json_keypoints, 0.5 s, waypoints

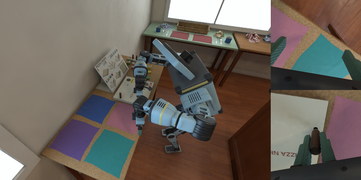R 464 39 880, 0 0 -100, 1 100 0, 17. L 483 353 973, 0 0 -100, 0 100 0, 110. Base. Camera 546 836 1749, -5 -72 -69, -100 4 3
{"right": {"points": [464.0, 38.9, 1000.2, 463.5, 20.5, 880.2, 463.7, 57.3, 880.2]}, "left": {"points": [483.3, 352.8, 1092.8, 483.4, 417.8, 972.8, 483.4, 287.8, 972.8]}, "base": [0.0, 0.0, 0.000]}

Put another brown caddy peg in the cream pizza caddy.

{"right": {"points": [464.5, 38.1, 991.8, 464.0, 28.0, 871.8, 464.1, 48.3, 871.8]}, "left": {"points": [483.4, 352.7, 1092.7, 483.5, 417.8, 972.8, 483.4, 287.8, 972.7]}, "base": [-0.1, -0.1, 0.000]}
